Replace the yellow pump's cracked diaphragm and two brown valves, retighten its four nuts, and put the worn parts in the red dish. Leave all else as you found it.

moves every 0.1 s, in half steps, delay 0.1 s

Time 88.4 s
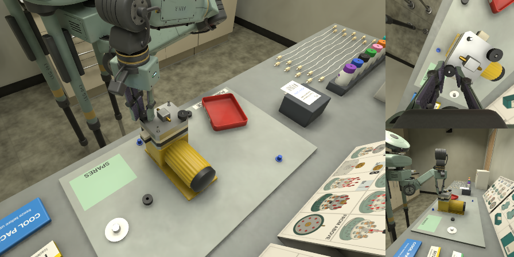C547 R471600354500600500599500488023e511567430

R499498502501372498500e499496502
R499498502501372498500e500500500
R499498502501374498500e500500500
R497498501501370498500e499500497
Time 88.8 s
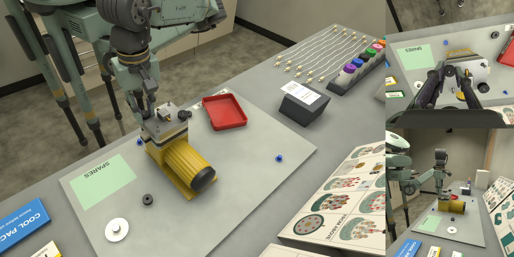C547 R471600354500600500571500570023e511567430

R497498501500374500500e499500497
R497498501500376500500e500500496
R498498499502372501500e492486505
R498498499502390501510e488478510
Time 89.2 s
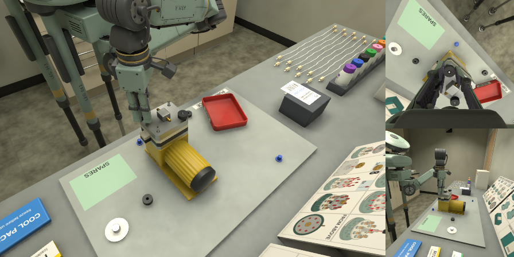C547 R471600354500600500490500599023e511566430

R498498499500472500507e503508493
R500498500500562500500
R502502501502616501500
R503502499502626501500
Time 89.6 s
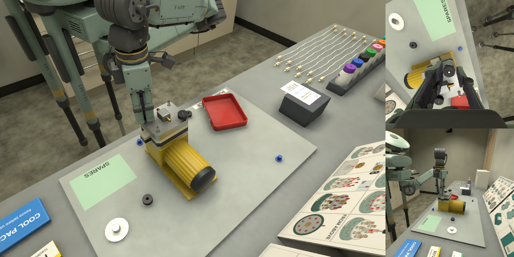C547 R471599354500600500488500599030e513572426

R501500498500626500500e513536471
R500500500500628500500e504510491
R499500502500628500500e499494504
R500500500500626500500e499498502
